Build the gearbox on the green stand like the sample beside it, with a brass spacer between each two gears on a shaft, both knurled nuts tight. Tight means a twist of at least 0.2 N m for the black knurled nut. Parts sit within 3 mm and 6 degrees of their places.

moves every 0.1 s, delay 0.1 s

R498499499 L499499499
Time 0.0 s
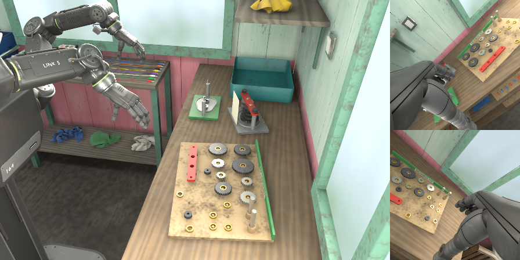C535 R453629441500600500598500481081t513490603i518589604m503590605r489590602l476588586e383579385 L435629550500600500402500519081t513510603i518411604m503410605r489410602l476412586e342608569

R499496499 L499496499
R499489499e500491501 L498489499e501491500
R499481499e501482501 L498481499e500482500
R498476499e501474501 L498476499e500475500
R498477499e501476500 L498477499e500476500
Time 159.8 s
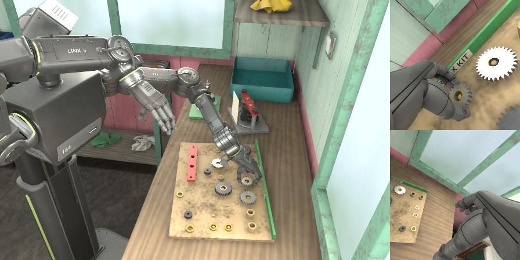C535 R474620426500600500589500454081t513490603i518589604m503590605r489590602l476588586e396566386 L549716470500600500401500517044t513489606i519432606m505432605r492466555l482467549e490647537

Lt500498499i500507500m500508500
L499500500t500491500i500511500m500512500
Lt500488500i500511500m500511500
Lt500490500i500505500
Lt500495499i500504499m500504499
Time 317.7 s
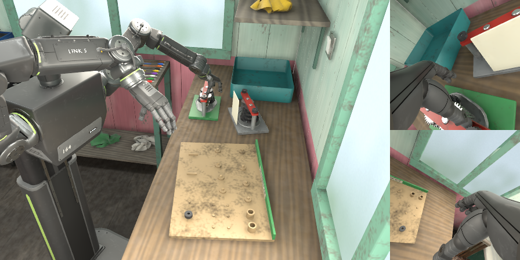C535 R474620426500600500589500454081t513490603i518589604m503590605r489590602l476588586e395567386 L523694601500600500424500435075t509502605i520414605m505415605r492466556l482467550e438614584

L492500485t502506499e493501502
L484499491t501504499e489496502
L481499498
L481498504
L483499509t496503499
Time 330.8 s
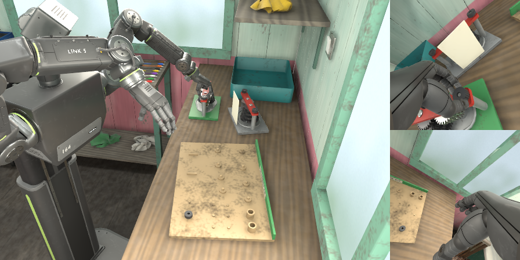C535 R474620425500600500589500454081t513490603i518589604m503590605r489590602l476588586e396567386 L510693592500600500401500485019t517478604i520445605m505447605r491464547l482465543e429603582

L499499498500523500500
L499499498500523500500
L499499498500522500500t495465483
L499499498500517500500
Lt494466483i496518493
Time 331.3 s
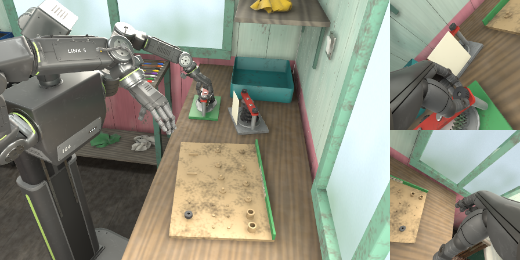C535 R474620426500600500589500454081t513490603i518589604m503590605r489590602l476588586e396567386 L510693593500600500402500518019t518477604i521445605m505447605r491464547l482465543e421618587

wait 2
Lt493465483
hold
Lt496481494i499510497m500507497
Lt501500500i500501500m500501500
Lt500501500i500499500m500499500
Lt500501500i500498500m500498500
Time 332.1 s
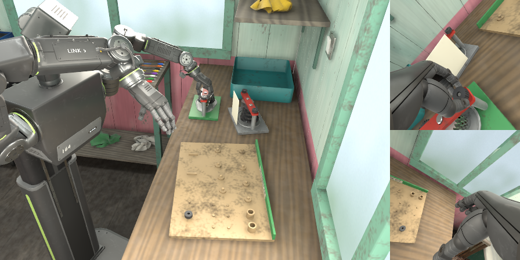C535 R474620426500600500589500454081t513490603i518589604m503590605r489590602l476588586e396567386 L510693592500600500403500523020t519478604i520444605m504447605r491464547l482465543e420621588

L498498499t499501500i500498500m500497500
Lt499502500i500497500m500497500
L499497499t497509500i500492500m501491500r500502502l500501503
L499497500t496510500i500490500m501488500r500501502
L499492498t495507500i500494500m501491500r500502505l500501505
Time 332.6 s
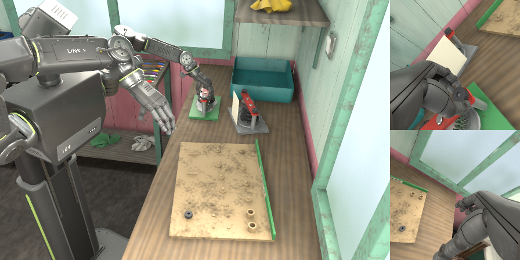C535 R474620426500600500589500454081t513490603i518589604m503590605r489590602l476588586e396567386 L510693592500600500403500524030t518482604i520439605m504441605r491464548l482465543e420621588

L499484496r500500504l500501503
L500480489500501500500r500500503
L503483479500502500500t499500500r500500502l500500501
L506490466500503500500t499500500l501500501
L508497455500504500500r500500502l501500501
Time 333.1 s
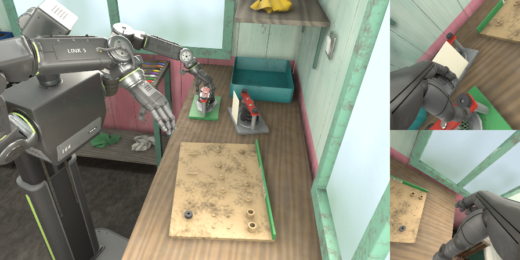C535 R474620426500600500589500454081t513490603i518589604m503590605r489590602l476588586e396567386 L511688589500600500403500524044t513489604i520433605m505433605r491466553l481467548e419619587

L510502445499504500500l501500501
L512506438499505500500l500500501
L512508433499505500500r500501501l500500501
L512508431500506499500
L511509430500506499500
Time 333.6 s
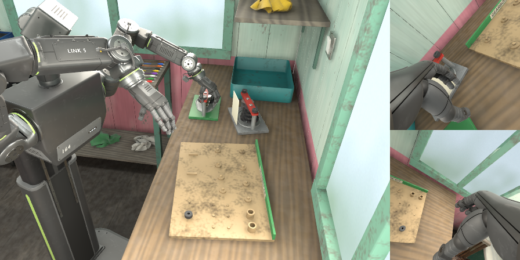C535 R474620426500600500589500454081t513490603i518589604m503590605r489590602l476588586e396567386 L515689568499600500405499530044t513489604i520433605m505433605r491466555l482467549e427614586

L509509429499506499500
L506509429499505500500
L501509429499505500500
L497509430499505500500
L494509430499506499500
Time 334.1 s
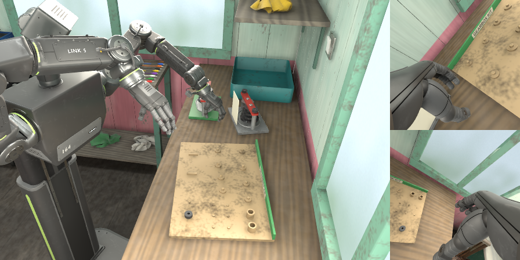C535 R474620426500600500589500454081t513490603i518589604m503590605r489590602l476588586e396567386 L519693540499600500407499538044t513489604i520433605m505433605r491467556l482467550e440616584

L493508430500506499500
L492508430500505499500
L492508430500505499500
L491509430499505500500
L491509429499506500500
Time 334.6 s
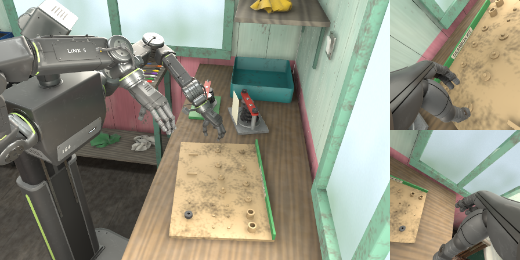C535 R474620426500600500589500454081t513490603i518589604m503590605r489590602l476588586e396567386 L517697512500600500410500545044t513489604i520433605m505433605r491467556l482467550e454628580

L491509429500506500500
L489508430500506499500
L486508431500506499500
L482509432499505500500e534537456
L478509433499505500500
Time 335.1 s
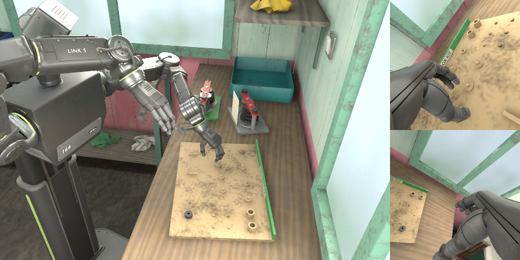C535 R474620426500600500589500454081t513490603i518589604m503590605r489590602l476588586e396566386 L514701484500600500414500552044t513489604i520433605m505433605r491467556l482467550e470646567

L475508433500506500500
L472508434500506500500
L472508434500506499500
L471508435500506499500e519526441
L472508438499505500500e518515441
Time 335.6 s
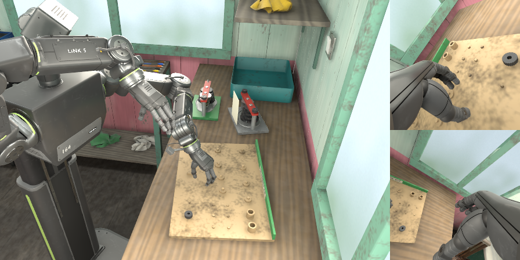C535 R474620426500600500589500454081t513490603i518589604m503590605r489590602l476588586e396566386 L504704457500600500419500558044t513489604i520433605m505433605r491467556l482467550e481660546

L474507442499505500500e519502444
L478505451499504500500e517493451
L483504463e514489461
L489502476500502500500e509490473
L494501487e505493485
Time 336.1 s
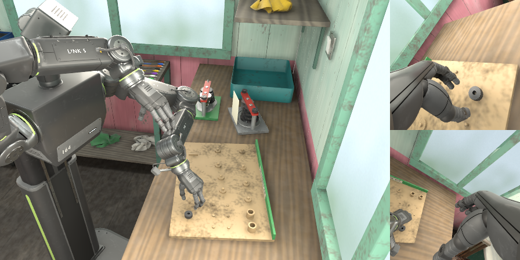C535 R474620425500600500589500454081t513490603i518589604m503590605r489590602l476588586e396567386 L495707435500600500422500563044t513489604i520433605m505433605r491467556l482467550e488662525

hold
L498500499
hold
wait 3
L499500501
hold
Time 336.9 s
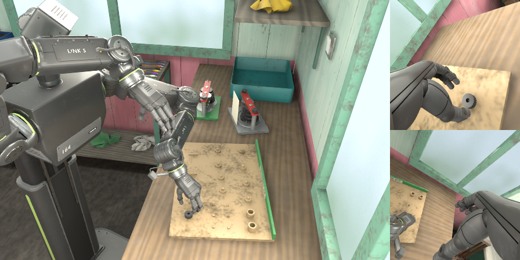C535 R474620426500600500589500454081t513490603i518589604m503590605r489590602l476588586e396566386 L494708431500600500423500564044t513489604i520433605m505433605r491467556l482467550e489660521

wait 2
L500506500t500497500i499502500m500502500
L500513500t500494500i499503500
L500519500t500498500i500502500
L500521499t500493500i500504500m500503500
L500519499t500501500i501500500m500501500
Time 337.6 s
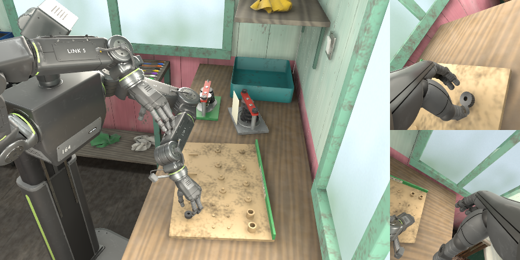C535 R474620426500600500589500454081t513490603i518589604m503590605r489590602l476588586e396566386 L494711432500600500423500564038t513485604i520435605m505434605r491467556l482467550e489662522

L499516500i500499500
L499510500
hold
hold
hold
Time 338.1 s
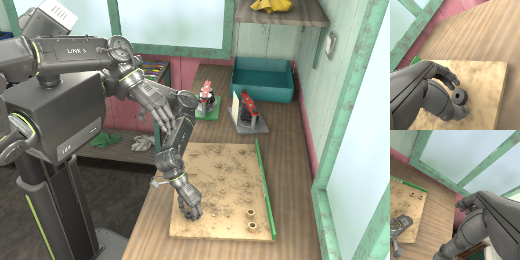C535 R474620426500600500589500454081t513490603i518589604m503590605r489590602l476588586e396566386 L494717431500600500423500564039t513486604i520435605m505435605r491467556l482467550e487664521

hold
Lt500494500i500506500m500505500
Lt500489500i500511500m500511500
L499500500t500491500i500509500m500509500
Lt500495499i500502499m500502499r500500499
Lt501491498i499503499m500502499r500500498l500500498
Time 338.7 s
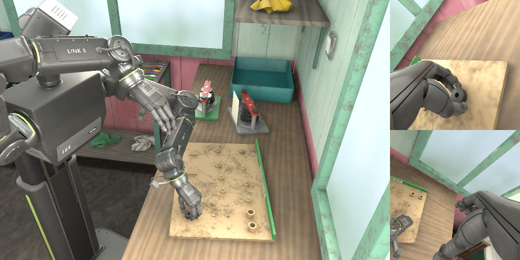C535 R474620426500600500589500454081t513490603i518589604m503590605r489590602l476588586e396566386 L494718431500600500423500564024t513479605i520443606m505443605r491467556l482467550e487665521

Lt501487496i499505498m500504498r500500497l501500498
hold
Lt501488497i499507499m500506498r500500498l501499498
Lr500500498
Li499506499r500500498l500500498
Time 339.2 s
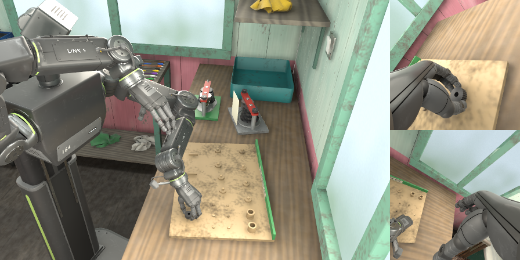C535 R474620426500600500589500454081t513490603i518589604m503590605r489590602l476588586e396566386 L494718431500600500423500564022t513477604i520443605m505443605r492467553l482467547e487665521

Lr500500498l500500498
hold
Lr500500498l500500498
hold
L499498500
L499494500t500488497r500499499l500499499
L499488501
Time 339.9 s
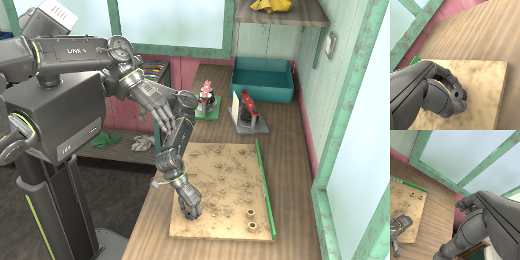C535 R474620426500600500589500454081t513490603i518589604m503590605r489590602l476588586e396566386 L494718431500600500423500564022t513477604i520443605m505443604r492467549l482466544e487665521

L499480503
L500477509500499499500
L500478518500496499500r500499499
L502483532500493500500e500487526
L503487545500490500500e500478536
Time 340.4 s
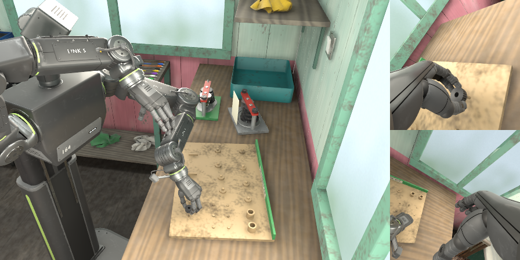C535 R474620425500600500589500454081t513490603i518589604m503590605r489590602l476588586e396566386 L494712433500600500423500563022t512477604i520443605m505443604r492466548l482465543e488662524

L505488556500487500500e496475546
L505488564500485500500e490475552
L506488568501484500500
L506488570501484500500
L506488571501484500500
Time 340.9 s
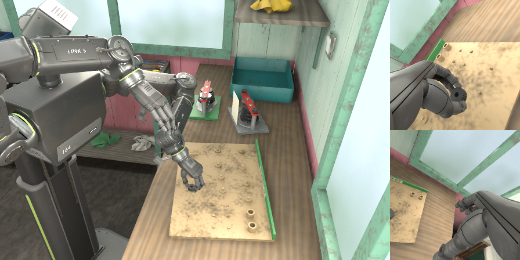C535 R474620426500600500589500454081t513490603i518589604m503590605r489590602l476588586e395567386 L497706455500600499413501549021t512477604i520443605m505443604r492465547l482465543e486653542

L506488571500484500500
L505488571500484500500
L505488571501483500500
L505488571501483500500
L505488570501484500500
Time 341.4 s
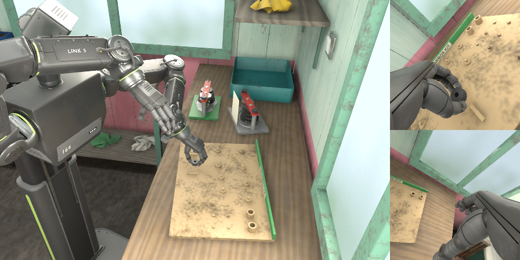C535 R474620426500600500589500454081t513490603i518589604m503590605r489590602l476588586e396567386 L499702481500600499405501530021t512477604i520443605m505443604r492465547l482465543e472643566

L506488570501484500500
L506487570501484500500
L506487571500484500500
L506487571500484500500
L505487571500484500500
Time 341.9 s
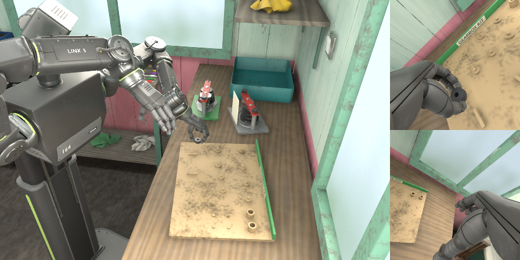C535 R474620426500600500589500454081t513490603i518589604m503590605r489590602l476588586e396567386 L502697512500600500400500506021t512477604i520443605m505443604r492465547l482465543e451629581

L505487570501483500500e452476512
L506487570501483500500
L506487570501484500500
L506487570500484500500
L505487570500484500500
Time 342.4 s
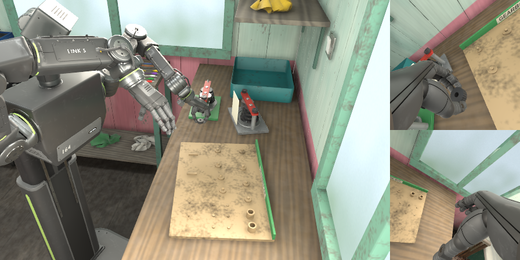C535 R474620426500600500589500454081t513490603i518589604m503590605r489590602l476588586e396567386 L505693541500600500401500483021t512477604i520443605m505443604r492465547l482465543e432619586

L505487570500484500500
L505487570501484499500e480490499
L506487570501484499500e485493499
L506489570501483499500e489496500
L506490571501483500500
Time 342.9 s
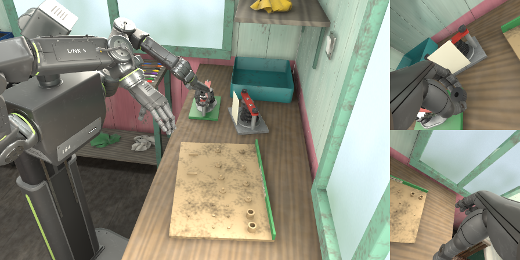C535 R474620426500600500589500454081t513490603i518589604m503590605r489590602l476588586e396567386 L508688570500600499408500462021t512477604i520443605m505443604r492465547l482465543e421613586

L505491571501484500500
L505492568501485500500
L504493563501486500500
L504495553501487500500
L503496540500490500500
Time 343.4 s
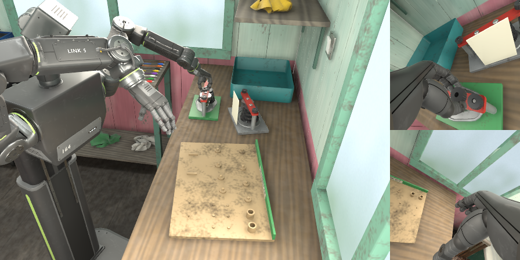C535 R474620426500600500589500454081t513490603i518589604m503590605r489590602l476588586e396567386 L511685598500600499418500442021t512477604i520443605m505443604r492465547l482465543e421612586

L502497526
L500498514501497500500
hold
hold
hold
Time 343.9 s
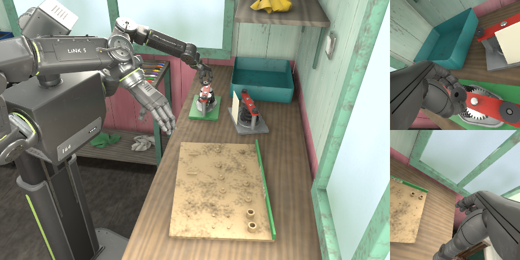C535 R474620426500600500589500454081t513490603i518589604m503590605r489590602l476588586e396567386 L512684609500600500424500435021t512477604i520443605m505443604r492465547l482465543e424613586

hold
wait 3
L499498498
hold
hold
hold
